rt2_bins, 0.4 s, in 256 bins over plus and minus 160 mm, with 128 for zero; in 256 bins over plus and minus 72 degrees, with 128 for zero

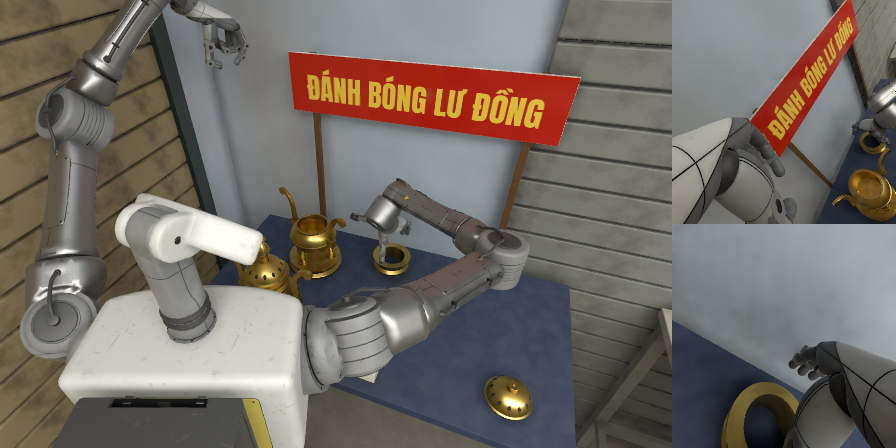R 661 -354 83, 0 0 -100, 87 -49 0, 104, tips 7 -25 126, 25 128 125, 6 128 126, -11 128 122. L 688 58 646, 0 0 -100, -62 79 1, 15, tips 16 -28 122, 18 -73 123, 7 -47 80, -11 -43 71. Base. Camera -305 -232 944, 78 4 -62, 2 -100 -3

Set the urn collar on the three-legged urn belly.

0 128 129 113 128 128 128 0 128 128 128 128 128 128 128 128 128 128 128 128 128 128 128 128 128 128 218 128 128 128 128 128 128 128 128 128 128 128 128 128 128 128
